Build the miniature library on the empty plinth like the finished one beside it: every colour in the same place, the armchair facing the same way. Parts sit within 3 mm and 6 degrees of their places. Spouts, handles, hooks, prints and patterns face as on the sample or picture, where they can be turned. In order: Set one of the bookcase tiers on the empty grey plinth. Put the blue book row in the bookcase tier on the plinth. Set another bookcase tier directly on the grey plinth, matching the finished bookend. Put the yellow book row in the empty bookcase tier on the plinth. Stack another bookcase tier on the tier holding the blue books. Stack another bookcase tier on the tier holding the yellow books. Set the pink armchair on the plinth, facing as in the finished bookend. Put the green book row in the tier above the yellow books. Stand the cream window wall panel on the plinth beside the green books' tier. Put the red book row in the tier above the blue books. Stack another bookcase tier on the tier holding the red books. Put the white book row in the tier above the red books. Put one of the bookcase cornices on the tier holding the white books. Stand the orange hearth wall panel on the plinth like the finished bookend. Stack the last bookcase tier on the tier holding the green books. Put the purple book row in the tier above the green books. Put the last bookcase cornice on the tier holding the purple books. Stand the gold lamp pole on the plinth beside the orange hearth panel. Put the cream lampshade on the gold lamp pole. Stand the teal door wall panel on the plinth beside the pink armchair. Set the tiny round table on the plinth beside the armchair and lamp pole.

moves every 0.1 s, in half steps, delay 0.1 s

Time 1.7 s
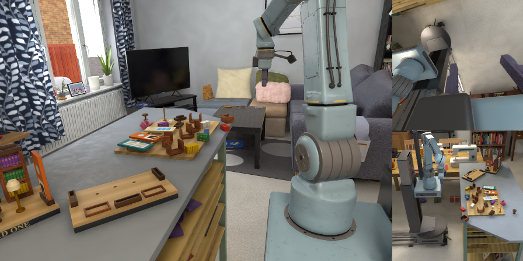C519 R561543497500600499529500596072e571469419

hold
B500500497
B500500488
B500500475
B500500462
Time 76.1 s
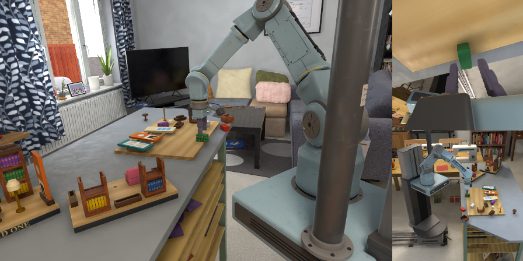C519 R501586496500600499540501592035e559482476

R499530504
R500532500e493520515
R500526500
R500518500500500500485
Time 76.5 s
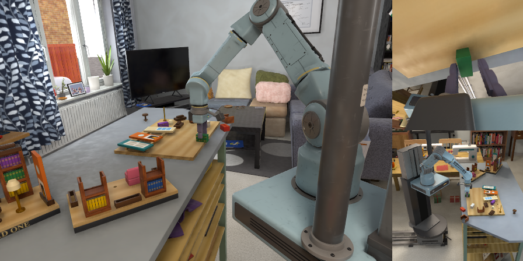C519 R501592496500600500541500591035e557485478

R501510503
R503504505
hold
R499500502500500500496
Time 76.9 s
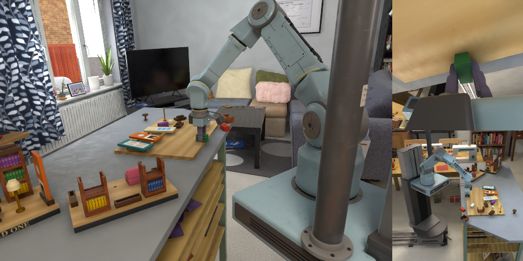C519 R502595497500600500541500591022e557487479

hold
R500500500
hold
hold
R501480498
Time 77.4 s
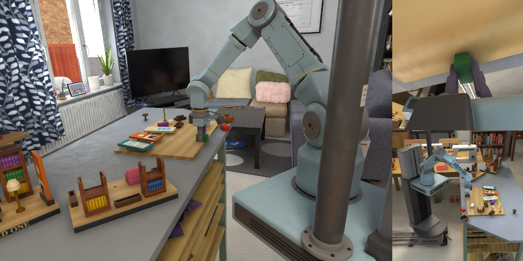C519 R502595497500600500541500591022e557487479

R498462493
R487452475500494500500
R474454456500486500500
R462456433500482500500
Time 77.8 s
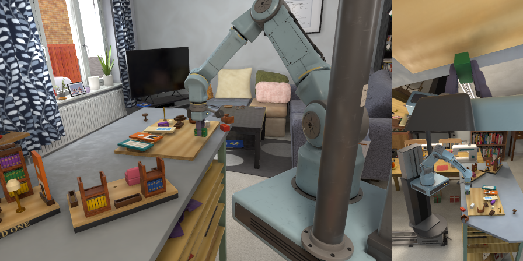C519 R500587494500600500538500593022e558483476

R457458417500478500500
R453464410501478498500e473478466
R450466406498478499500
R449470408498478499500
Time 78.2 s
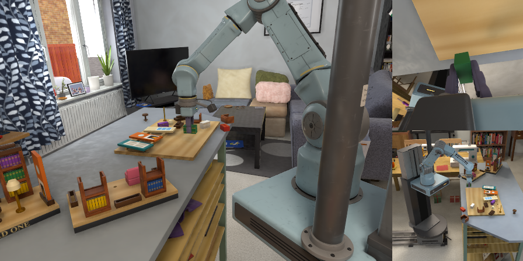C519 R489577473501600500521500598022e552476466

R448470406500476500500
R450474406500476500500
R451476409500478500500
R450476406500478500500
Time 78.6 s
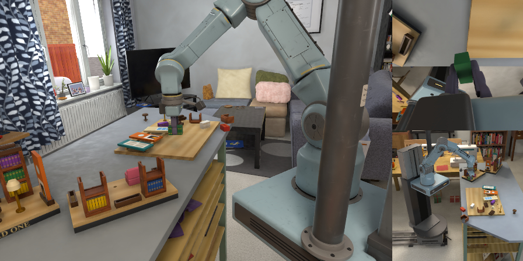C519 R479572455501600500505500600022e546473460

R450476406498478499500e458504474
R450478406498478499500e455508475
R449482408500478500500
R449482404500478500500
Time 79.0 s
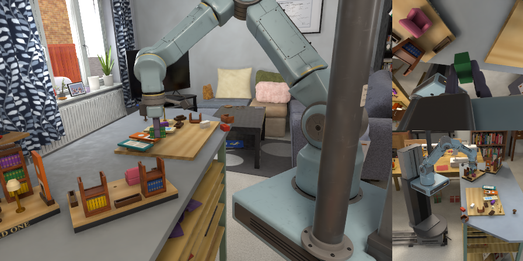C519 R468567435501600500488500599022e536474453

R448482406499478502500
R449484408499478502500
R449484404498478499500
R449488404498478499500e441526460
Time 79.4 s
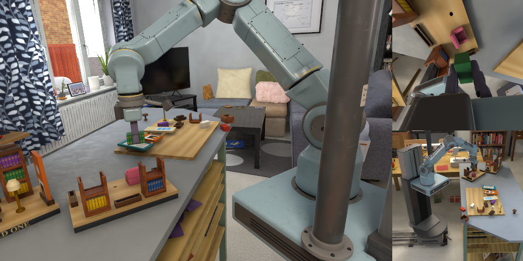C519 R455563411501600500470501595022e521477442

R448490406500478500500e441530456
R450496406500480500500e441530450
R452502407500480500500e444532446
R460514427500484500500
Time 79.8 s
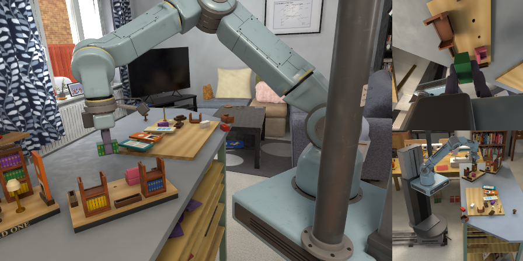C519 R445561393501600500456501590022e512482434

R470524444499488502500
R484528470499494502500
R494528487
R498518499
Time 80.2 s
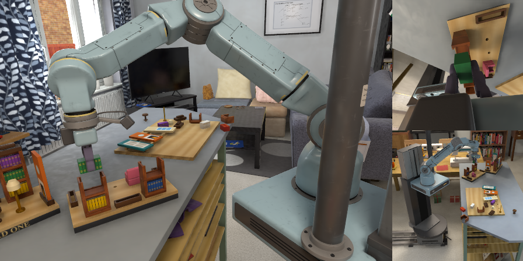C519 R440567383501600500450501586022e503488426

hold
hold
hold
R500504500
R500508500
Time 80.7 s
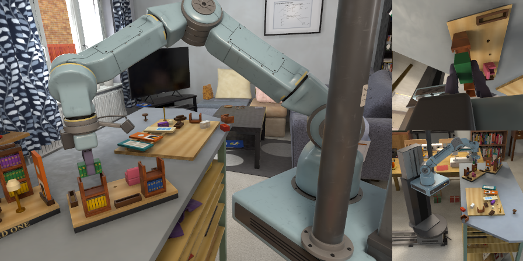C519 R440568383501600500450501587022e502489427

R500516500
R500522500
R500530500
R500538500
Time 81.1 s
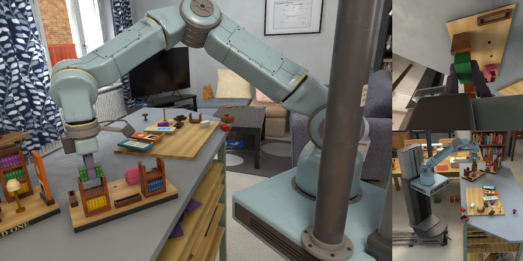C519 R440572383501600500450501587022e501491427

R500536500
R500528500
R500516500
R500508500
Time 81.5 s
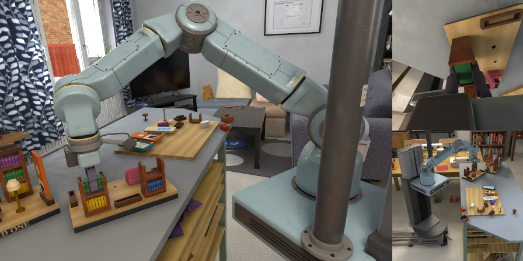C519 R440579383501600500450501587022e499494427

R500504500
hold
hold
R500502500500500500510
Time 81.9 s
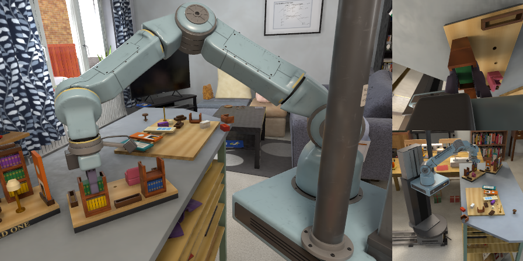C519 R440579383501600500450500587022e499494427

R500502500500500500508
hold
hold
hold
hold
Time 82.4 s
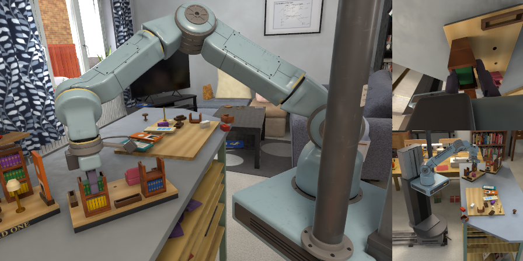C519 R440580383501600500450500587030e499494427

R501500498
R501496496
R501480496e505494504
R502462501
R503454511
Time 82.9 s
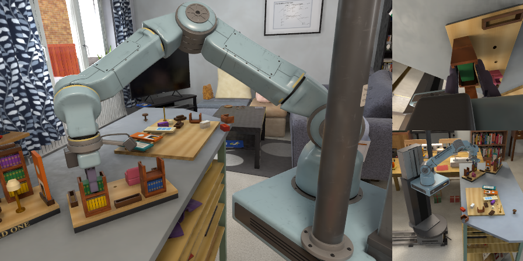C519 R440576383500600500450500586030e500492427

R505456523499502502536
R511466550501508504500
R516478576500512506500
R520490597499514508500
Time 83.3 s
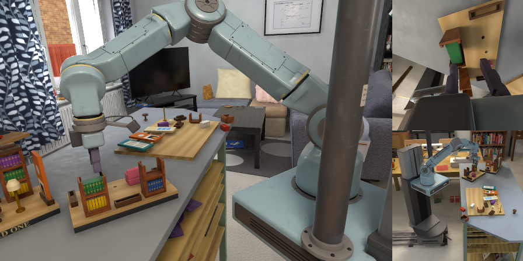C519 R442569390498600500453499588045e505487430

R523496606501516509500
R522500608501516509500e553480559
R522506608501516511500e550488560
R522510610501516511500
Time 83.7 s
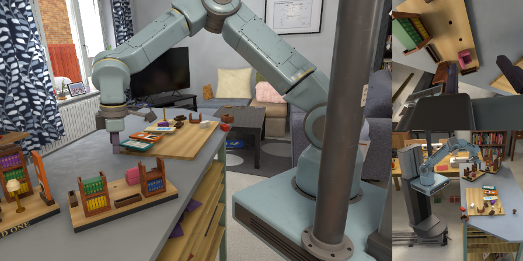C519 R447568413491600501464496593066e516482442

R523508606499516510500
R524508608499516510500
R524510608499514508500
R523512606499514508500
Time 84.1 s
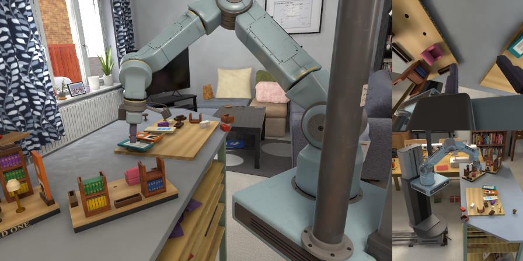C519 R452570437484599502476494597066e527479454

R522514610499516510500
R524514610498516512500e547510549
R523512606499516510500e546514548
R524512608499516510500e544518548
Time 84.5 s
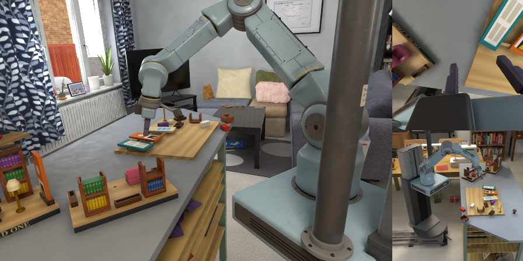C519 R458573463476597504489494599066e539481466

R522514608499516510500
R522516608497516510500
R522516608496514511500
R524518608496514511500
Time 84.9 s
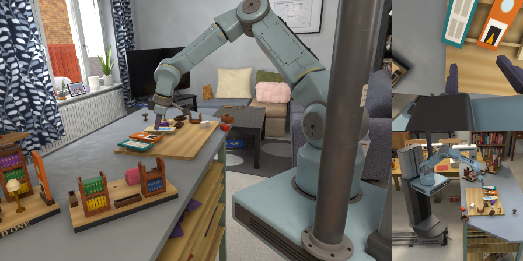C519 R463576487469595505501495600066e548487476

R523518604497514510500
R522518603498516512500
R522522603496516511500
R518528588497512510500e528552543
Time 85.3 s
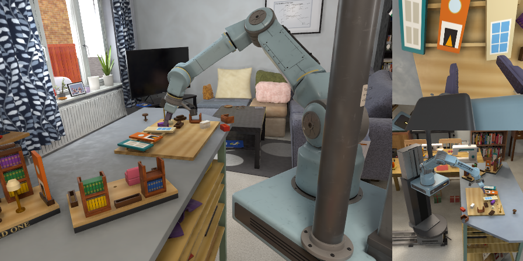C519 R467580507462592506511498599066e554493483

R513532571498508506500
R508532542499506504500
R500528515
R497518503
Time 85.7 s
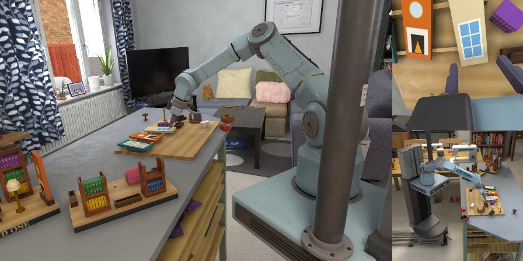C519 R470587520459591506517501599066e559503491

hold
hold
hold
hold
R500506500
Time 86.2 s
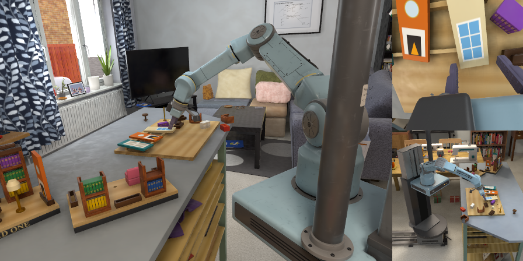C519 R469588520459591507517500599066e558504491

R499514502501500498500
R497522501
R496524501
R497518501
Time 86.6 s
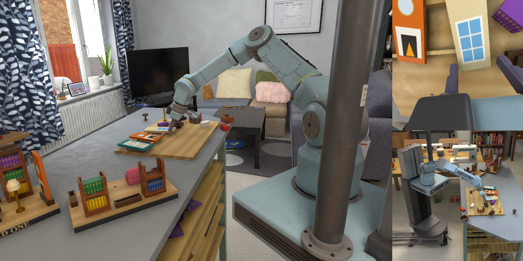C519 R469592520460591507517500599066e556507492

R499512502500500500485
R499506502
R501502504
R501500504
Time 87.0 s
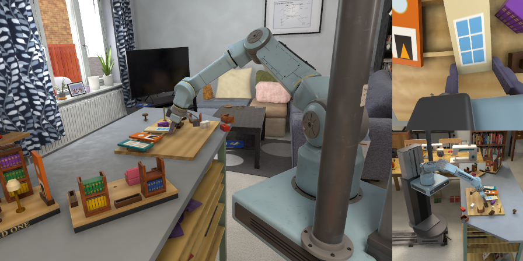C519 R468594521460591507517500599055e556508493

hold
R500500500500500500494
hold
R500498500
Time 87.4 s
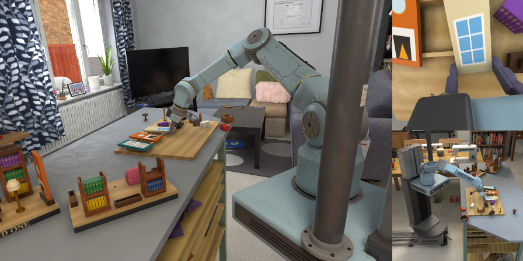C519 R469594521460591507517500599055e556508493

R500482500
R500460500
R499436497
R498418493
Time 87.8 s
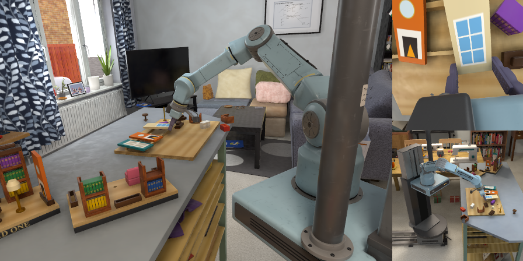C519 R469588521460591507517500599055e556506492

R497406482498500499500e514454477
R496402472495502496500e510454474
R494404460485506489500
R493414449476510482500
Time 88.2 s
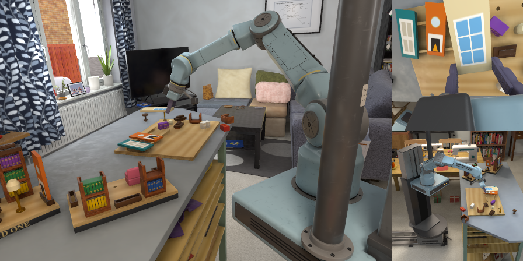C519 R468568516462592505519502598055e559496486

R492418439473512479500
R492424432473514479500
R492432426473514479500
R490440419472512476500
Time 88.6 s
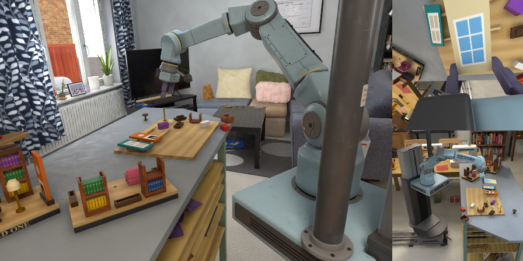C519 R466550503476596490530518594055e553487479

R489444415474512475500
R488448412474512475500e461488471
R487452408474512475500e462494473
R486458407477514474500e460494473
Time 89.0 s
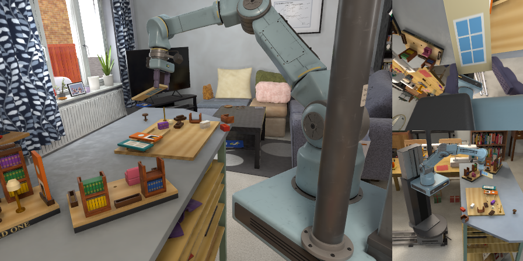C519 R464538484491596472543529586055e546483471

R486464405477514472500
R487468403477512474500
R487472401477512472500
R487474401479510472500
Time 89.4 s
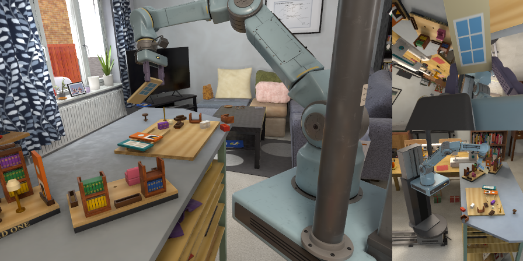C519 R461530463507590457557532575055e537482465

R487478401479510472500
R487482401480512471500
R484486398480512471500
R484488398482510471500
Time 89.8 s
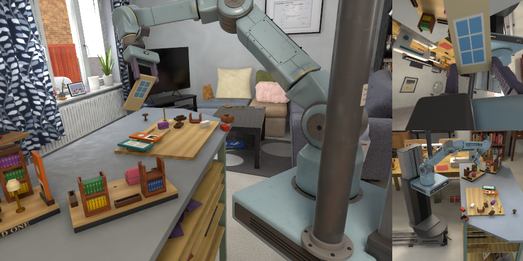C519 R458525439522578441572528564055e527482457

R485494396484512472500e466512476
R485498395485514474500
R483504394485514474500
R483512394484514472500
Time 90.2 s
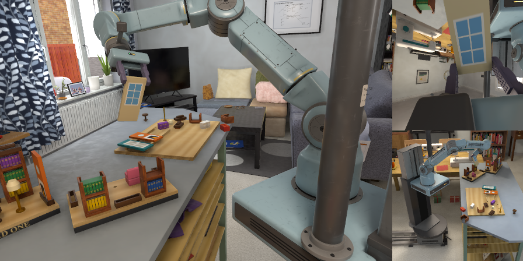C519 R454524416531565430582519554055e519484451

R484522398482512471500
R486530405484508470500
R487546416487502475500
R490564427488496479500
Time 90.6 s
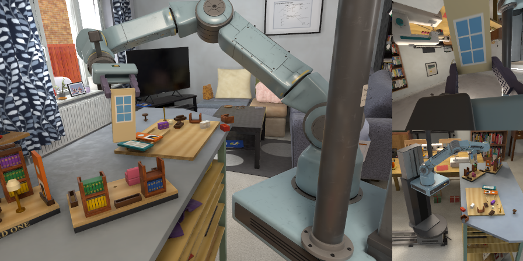C519 R451529397538550422588507547055e513488447

R493584449490494484500
R495592471494494492500
R497586489e472548508
R499576497e482540511
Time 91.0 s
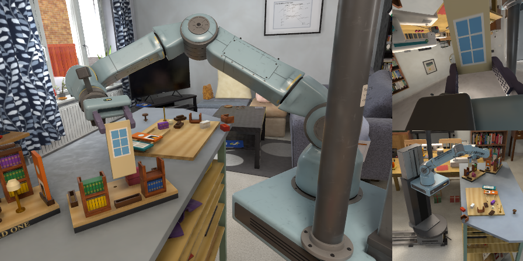C519 R450550387546541421586502551055e501501445

R501554503e489526509
R502536501
R500518500
hold
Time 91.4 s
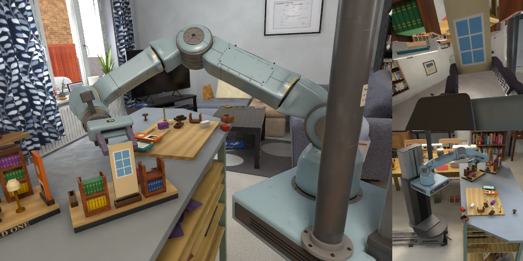C519 R450558387545541421586502551055e499505446

hold
hold
R501504498
R501510496
R501514498
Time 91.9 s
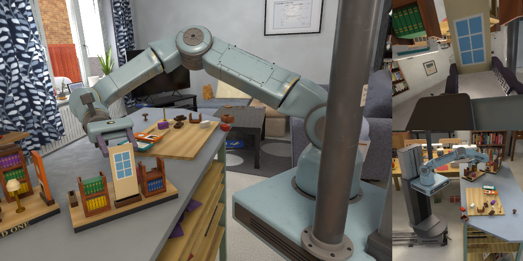C519 R450559387545541421586502551055e499506446

R500518500
R500520500
R501518498
R500510500
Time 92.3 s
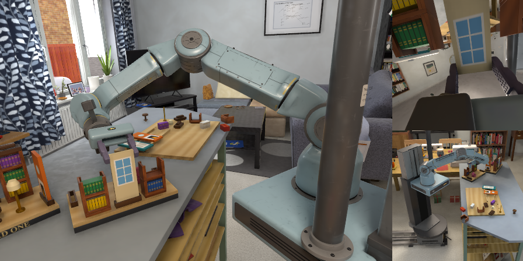C519 R450563387545541421586502551055e498508446

hold
R500504500
hold
R500504500502500501512
hold
R500504500500500500500
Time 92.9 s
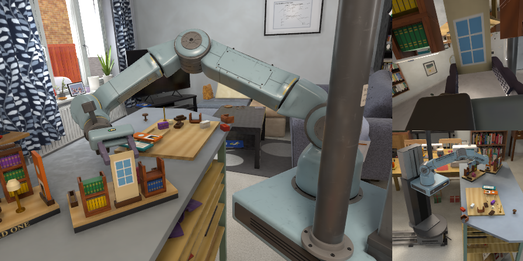C519 R450564387545542421586502551056e498508446

hold
hold
R500498500
hold
